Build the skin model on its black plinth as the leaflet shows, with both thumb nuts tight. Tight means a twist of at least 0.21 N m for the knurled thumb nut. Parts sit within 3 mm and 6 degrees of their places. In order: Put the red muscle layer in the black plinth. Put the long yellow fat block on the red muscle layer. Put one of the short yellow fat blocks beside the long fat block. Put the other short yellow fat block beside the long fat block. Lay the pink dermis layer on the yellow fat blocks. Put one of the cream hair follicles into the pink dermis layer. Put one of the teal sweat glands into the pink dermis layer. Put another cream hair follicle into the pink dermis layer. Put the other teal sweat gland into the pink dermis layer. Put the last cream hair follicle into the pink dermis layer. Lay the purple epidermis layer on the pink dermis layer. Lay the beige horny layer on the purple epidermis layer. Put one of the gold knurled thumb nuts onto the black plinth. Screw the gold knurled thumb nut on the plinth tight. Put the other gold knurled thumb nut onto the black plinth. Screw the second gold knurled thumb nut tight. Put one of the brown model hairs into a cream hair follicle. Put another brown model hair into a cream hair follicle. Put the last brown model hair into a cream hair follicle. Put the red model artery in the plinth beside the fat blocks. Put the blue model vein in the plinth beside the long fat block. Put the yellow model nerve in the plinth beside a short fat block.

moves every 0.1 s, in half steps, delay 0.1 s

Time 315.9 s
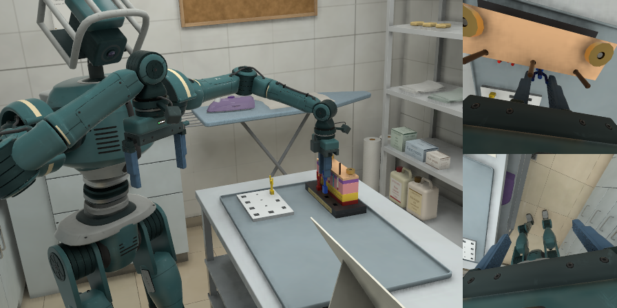C519 R462589473500600501435500424110e404566437 L571654616499600500524501403028e509577653

hold
hold
L505504504
L511510505
L507514503
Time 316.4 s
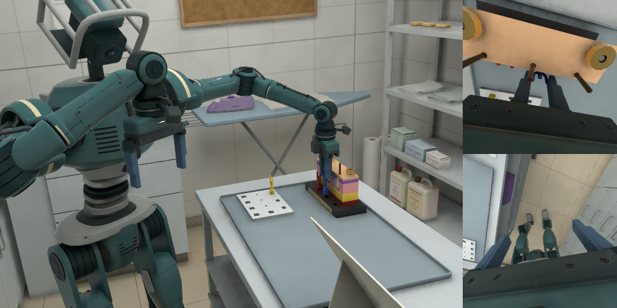C519 R462589473500600501435500424110e404566437 L572655617499600500524500403028e510577652

L504512502
L501506502
hold
hold
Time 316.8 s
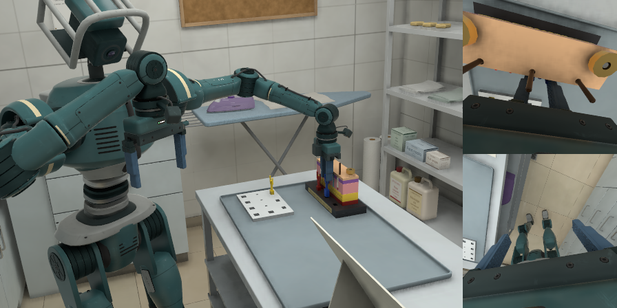C519 R462589473500600501435500424110e404566437 L572657617499600500524500403028e511578652

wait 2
L500500500
L500504500
L500506500
L499506498
L500506500
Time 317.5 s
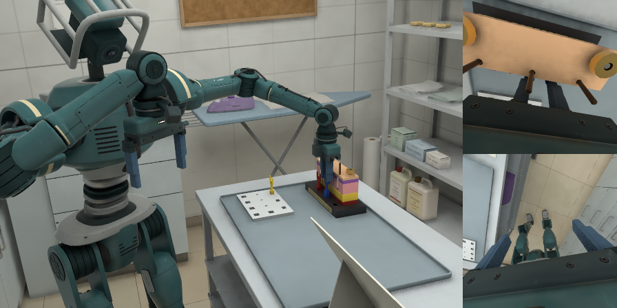C519 R462589473500600501435500424110e404566437 L572657617499600500524500403028e511578651

L500508500
L500508500
L500510500
L500510500
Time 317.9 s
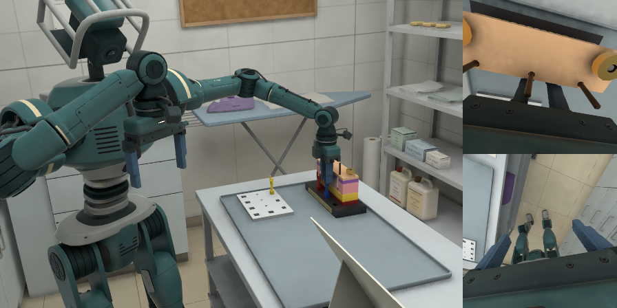C519 R462589473500600501435500424110e404566437 L572659617499600500524500403028e511579651

L500510500
L500506500
hold
hold
L500500500
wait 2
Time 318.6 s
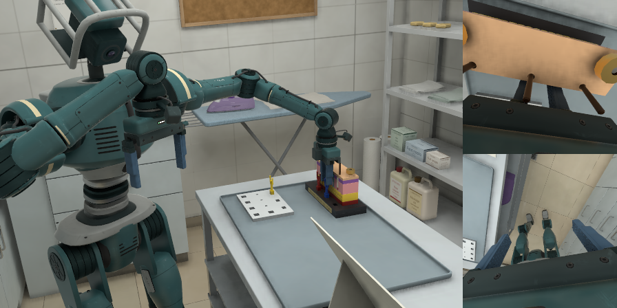C519 R462589473500600501435500424110e404566437 L572660617499600500524500403028e511579651

hold
L500502500500500500514
hold
hold
hold
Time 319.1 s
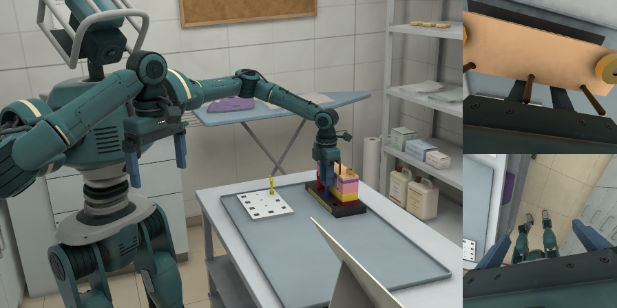C519 R462589473500600501435500424110e404566437 L572660617499600500524500403038e511579651

L500498500
L499480498
L496458498
L494436499
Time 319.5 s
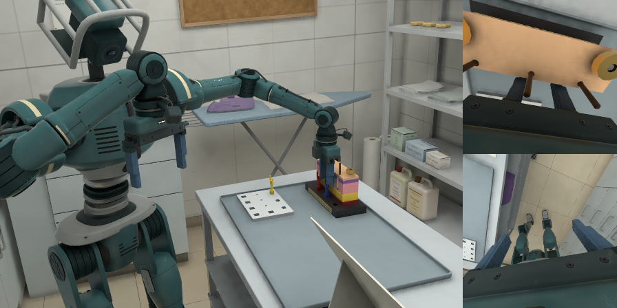C519 R462589473500600501435500424110e404566437 L572657617499600500524500403042e511579651

L492420499
L484414502
L477418506501502502503
L471446511501526502500
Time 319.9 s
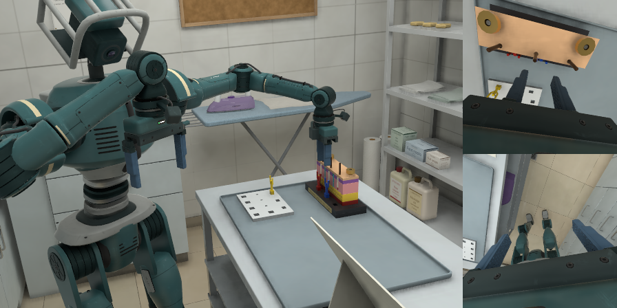C519 R462589473500600501435500424110e404566437 L570640617500600500523501403042e507575655

L464480515500558500500
L464506518500576500500
L464516518500578500500
L466518517500578500500
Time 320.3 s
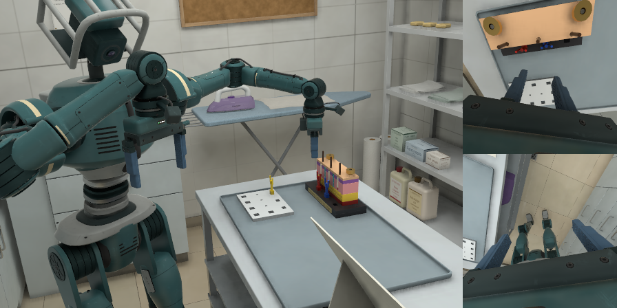C519 R462589473500600501435500424110e404566437 L562637620500600501480501402045e501571660

L466520517500580500500e473492517
L466520517500580500500e474496516
L466520517500580500500
L467520519500580500500
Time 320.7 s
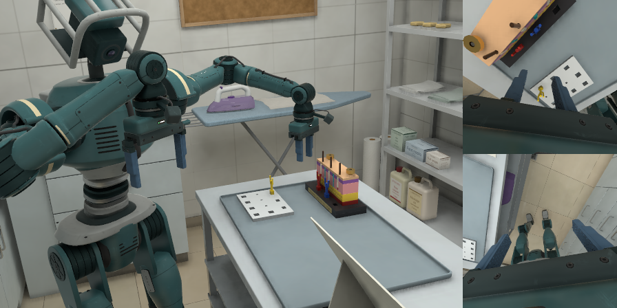C519 R462589473500600501435500424110e404566437 L555641624500600501428501430045e494569664

L467520519500578500500
L466520517500578500500
L464520518500580500500
L466520517500580500500
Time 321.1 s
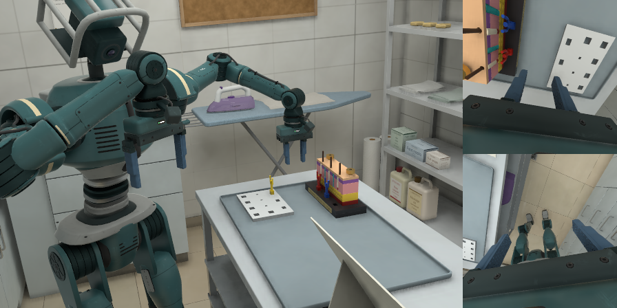C519 R462589473500600501435500424110e404566437 L547645628500600500402500483045e488566667

L466520517502580499500e473494510
L466520517502580499500
L466518517500580500500
L466520517501580502500
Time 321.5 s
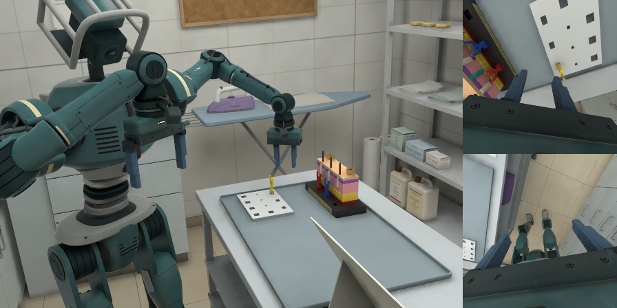C519 R462589473500600501435500424110e404567437 L540649631501600500406501535045e482564669

L467520519501580502500
L467518519500578500500e475492506
L466518517500576500500e471494508
L472516512500564500500e482496506
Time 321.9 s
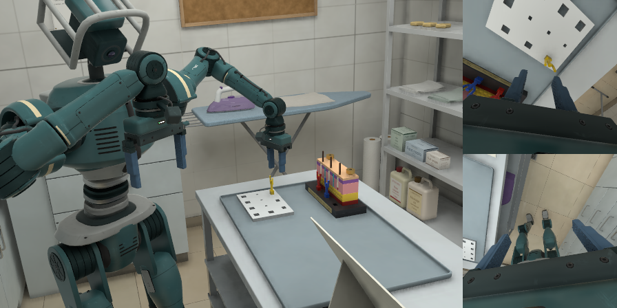C519 R462589473500600501435500424110e404567437 L532654636500600500448500585045e477561670

L480512509500546500500e490498503
L490506507500524500500
L497502502500510500500
hold
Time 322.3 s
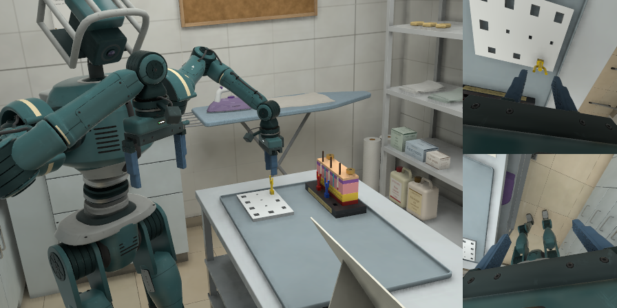C519 R462589473500600501435500424110e404566437 L528656638500600500475500597045e474561671

hold
L500516500
L497532500
L498534501501500502500
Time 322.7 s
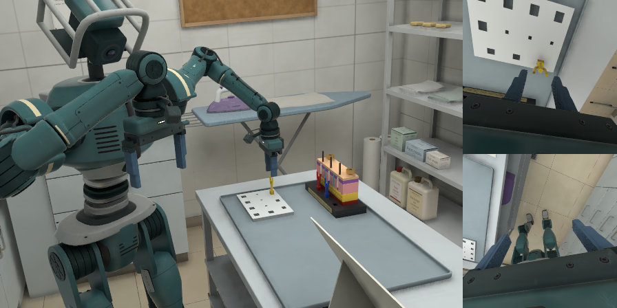C519 R462589473500600501435500424110e404566437 L528658637500600500475500597045e475561671

L500528500
L500518500
hold
hold
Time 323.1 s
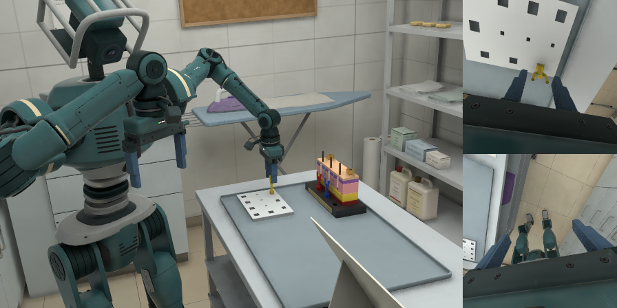C519 R462589473500600501435500424110e404566437 L528663637499600500475500597045e479562670

L500500500500500500476
hold
hold
hold
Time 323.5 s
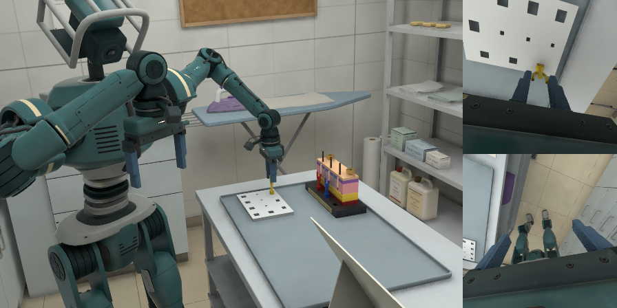C519 R462589473500600501435500424110e404566437 L528663637499600500475500597029e479562670

hold
hold
L500500500500500500492
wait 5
L503476498
L507452495500496500500
L515444487499478498500
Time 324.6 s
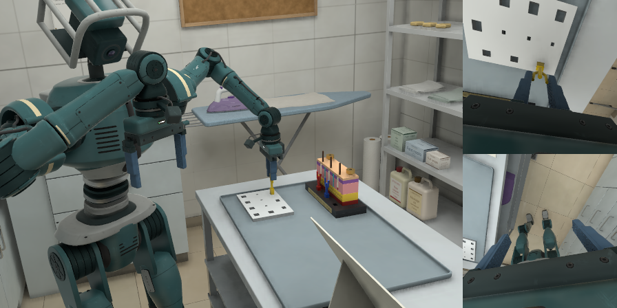C519 R462589473500600501435500424110e404566437 L529660637499600501475499597028e478562670

L525448480499456498500
L535458473498438501500e512510499
L538468471498426501500e524516495
L540474469500422500500e531516492
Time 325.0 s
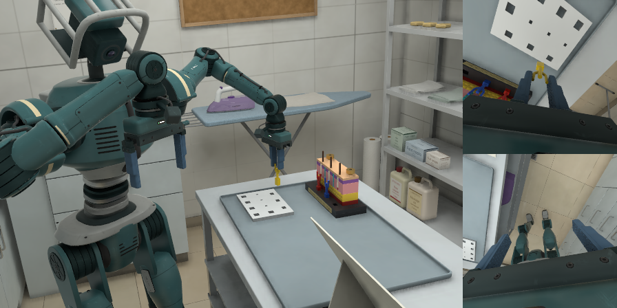C519 R462589473500600501435500424110e404566437 L533650633500600500448500585028e477561670

L538476468500420500500
L540476469500422500500
L540478469500422500500
L541478468500422500500
